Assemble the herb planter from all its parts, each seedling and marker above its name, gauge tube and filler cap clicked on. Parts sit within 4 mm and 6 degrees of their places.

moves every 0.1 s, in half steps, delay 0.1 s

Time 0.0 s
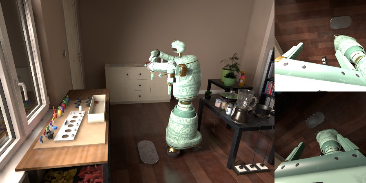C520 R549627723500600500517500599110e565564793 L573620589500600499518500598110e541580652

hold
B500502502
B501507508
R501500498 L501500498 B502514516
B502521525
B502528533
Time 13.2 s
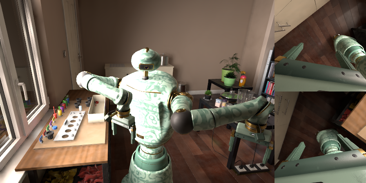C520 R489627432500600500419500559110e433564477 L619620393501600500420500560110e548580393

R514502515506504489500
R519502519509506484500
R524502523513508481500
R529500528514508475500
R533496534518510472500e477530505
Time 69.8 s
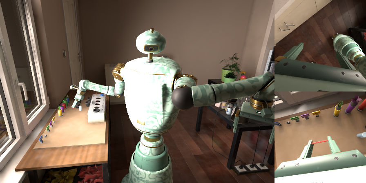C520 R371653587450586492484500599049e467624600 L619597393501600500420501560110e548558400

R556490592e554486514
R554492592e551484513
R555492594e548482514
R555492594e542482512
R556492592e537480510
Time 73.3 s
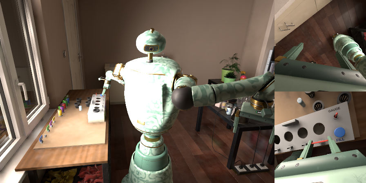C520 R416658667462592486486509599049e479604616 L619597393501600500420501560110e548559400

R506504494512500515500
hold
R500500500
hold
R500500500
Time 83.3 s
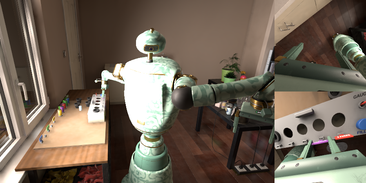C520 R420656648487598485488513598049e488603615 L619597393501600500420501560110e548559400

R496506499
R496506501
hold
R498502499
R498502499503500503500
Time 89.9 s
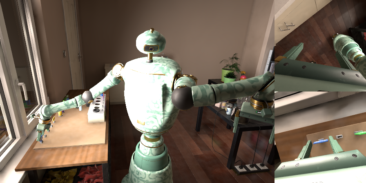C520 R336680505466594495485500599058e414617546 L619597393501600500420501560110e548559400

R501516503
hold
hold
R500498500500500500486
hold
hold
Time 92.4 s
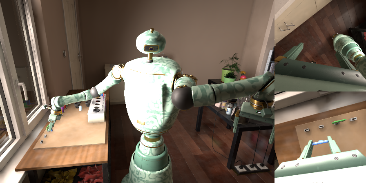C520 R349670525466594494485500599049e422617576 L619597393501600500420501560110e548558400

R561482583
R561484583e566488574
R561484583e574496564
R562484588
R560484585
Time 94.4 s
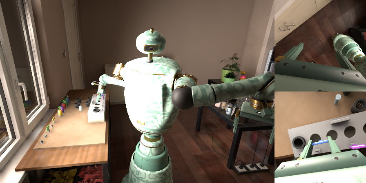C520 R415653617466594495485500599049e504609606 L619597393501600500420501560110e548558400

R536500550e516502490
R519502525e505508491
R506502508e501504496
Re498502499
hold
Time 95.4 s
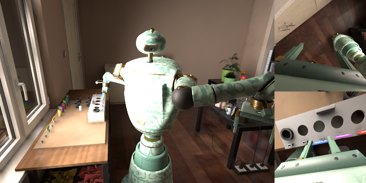C520 R423655629478597490486507599049e503608608 L619597393501600500420501560110e548559400

R499508502491500482500e465494516
R498506499e484504503
R496506499e496504499
R494506498
R496504501
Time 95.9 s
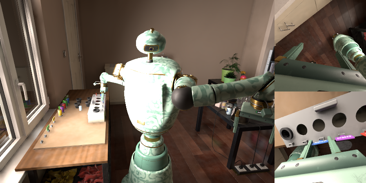C520 R422657629488598485488514598049e496607611 L619597393501600500420501560110e548558400

R497502501
R498502499503500505500
R498502499503500509500
R501502503504500514500
R505502504506500519500
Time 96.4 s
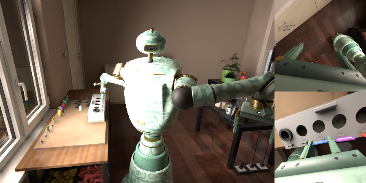C520 R422658629484598486487512598049e496609610 L619597393501600500420501560110e548559400

R506502500514500521500
R508504494516502522500
R506504496510500514500
R503502499504500506500
R502500501500500500500e502506494
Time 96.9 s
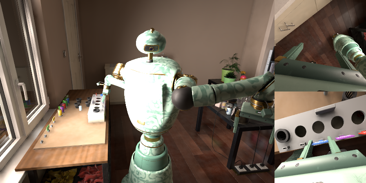C520 R423658628468595496486500599049e504618600 L619597393501600500420501560110e548559400

hold
hold
R500506500
R498512499500500500510
R498510499500500500509
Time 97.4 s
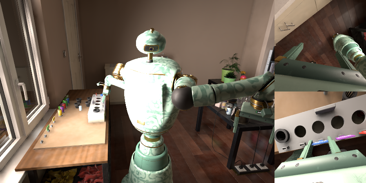C520 R423659628468595496486500599049e504619599 L619597393501600500420501560110e548558400

hold
hold
hold
hold
hold
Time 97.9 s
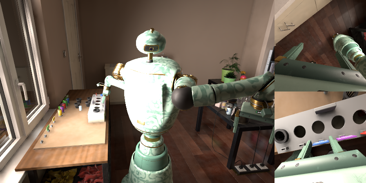C520 R423660628468595496486500599058e504619598 L619597393501600500420501560110e548558400

hold
R500468500
R498436499
R485424487e498456537
R468426468e485458539
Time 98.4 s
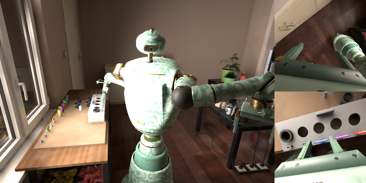C520 R423651628468595496486500599058e505615602 L619597393501600500420501560110e548558400

R445444448499500497500e465464541
R429470434499500496500e443476538
R421490427499500496500e429488531
R420502425501498496500e420496524
R420510425501498498500e417500517
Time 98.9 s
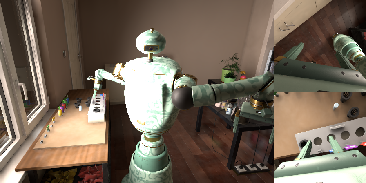C520 R406642612471596496486500599058e493607612 L619597393501600500420501560110e548558400

R420516425499500497503e411504508
R421520426499500497500e407506501
R423522426501500498500e405506494
R423526428501500498500e405504488
R422528430499500497500e406504479
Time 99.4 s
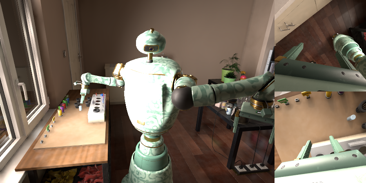C520 R384647591474597497486500599061e469607614 L619597393501600500420501560110e548559400

R422528430499500497500e406502473
R423530428501500498503e408500467
R425534429501498498500e410498460
R425534429499498497500e412494454
R425534429499500497500e412488448
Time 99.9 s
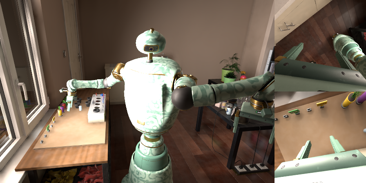C520 R363656571478597497486500599064e442607605 L619597393501600500420501560110e548558400

R424536431499500497500e414486440
R426538431499500497500e420492429
R427540434501500498500
R428540436
R430540439498500499500
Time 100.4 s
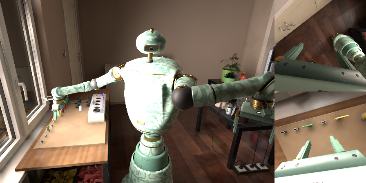C520 R343667552481598498486499599064e420604587 L619597393501600500420501560110e548559400

R442538445499500497500
R458532455
R478520470
R492510485
hold
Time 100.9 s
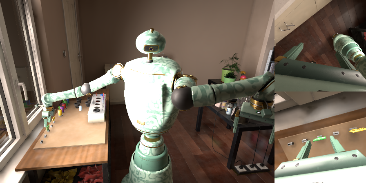C520 R331674541483598498487499599064e409606561 L619597393501600500420501560110e548559400

hold
hold
hold
R501520498498498499497
R501540496498496499500
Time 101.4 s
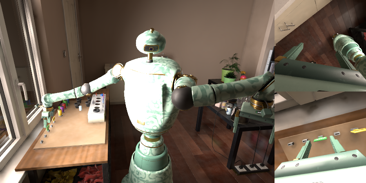C520 R331675541482598498486500599063e409607561 L619597393501600500420501560110e548559400

R501540496500498500497
R501528498
R499516502
hold
hold
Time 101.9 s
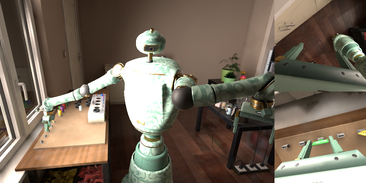C520 R331683540483598497485500599058e408607554 L619597393501600500420501560110e548558400

R502498501500500500486
hold
hold
hold
R500498500500500500495
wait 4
R500490500
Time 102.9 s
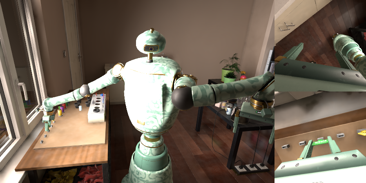C520 R331683540483598497485500599049e408607554 L619597393501600500420501560110e548558400

R500480500
R502472501
R506466502
R528460516
R558458530
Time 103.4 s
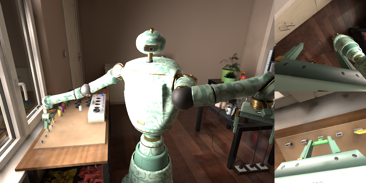C520 R331678540483598497485500599049e409607559 L619597393501600500420501560110e548559400

R580460539e550498622
R591464543e558490612
R597466545e565486604
R596466547e567486590
R596470547e574496575
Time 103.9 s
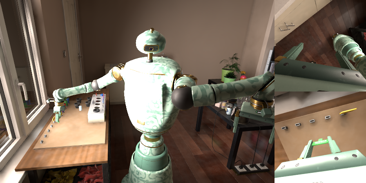C520 R352667551482598497485500599049e424606590 L619597393501600500420501560110e548558400

R598472549e584502566
R599474552e589504557
R596474553e593502550
R599474552e597498545
R599476552e601494538
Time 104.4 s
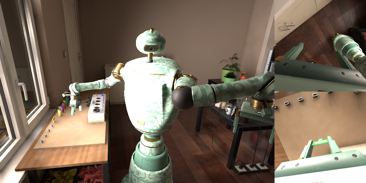C520 R378659564482598497485500599049e447607608 L619597393501600500420501560110e548558400

R599480552e606494529
R597480551e612498518
R599482552e620510500
R601484552e628518483
R601488552e629522467
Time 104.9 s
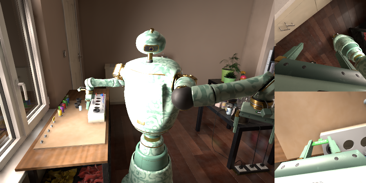C520 R405653578482598497485500599049e477607614 L619597393501600500420501560110e548559400

R601494552e627510460
R583506542e604502461
R561518531e576504462
R534518518e540506473
hold
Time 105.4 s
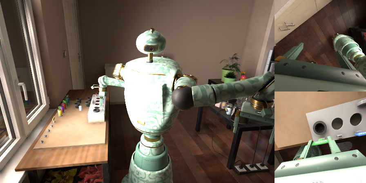C520 R427652590482598497485500599049e507610605 L619597393501600500420501560110e548559400

R501502503
hold
hold
R501504503495500490500e481496513
R501508504490502478500e458492526
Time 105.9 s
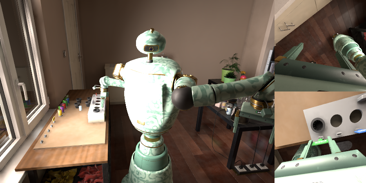C520 R429654591484599497485501599049e509610603 L619597393501600500420501560110e548559400

R499510504487502470500e448484537
R499510504487500470500e448482536
R499508504490500480500e463496517
R497506501e485510499
R498506499e496514492
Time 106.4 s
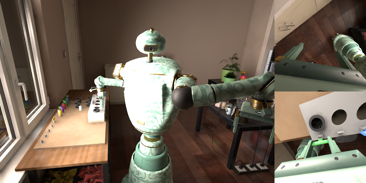C520 R429656592505599487487514598049e497608610 L619597393501600500420501560110e548558400

R498506499
R498506499
R496504499
R497502501501498504500
R497502501503500509500
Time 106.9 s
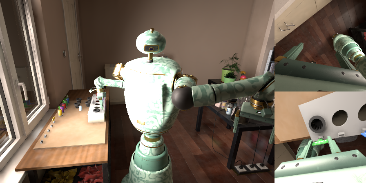C520 R428657592505599487487514598049e496610609 L619597393501600500420501560110e548558400

R499504502504500514500
R503504503507500517500
R506504500512500521500
R508506496515500524500e548546432
R507504498511500516500
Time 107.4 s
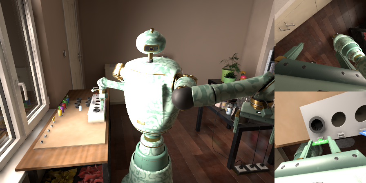C520 R429658591489599494485504599049e504616601 L619597393501600500420501560110e548559400

hold
hold
R500506500
R500512500500500500510
R501510498500500500509
